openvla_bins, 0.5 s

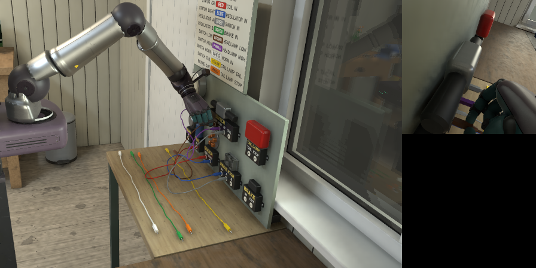R 30 -28 1440, 32 86 40, 36 27 -89, 0, tips 15 36 106, 18 55 110, 7 45 63, -10 43 56, -22 41 51. Base. Camera 742, 7 -92 -39

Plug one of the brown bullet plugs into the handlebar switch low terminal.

126 130 126 128 128 129 1 127 125 131 127 131 131 128 128 128 128 128 128 128 128 128 128 128 128
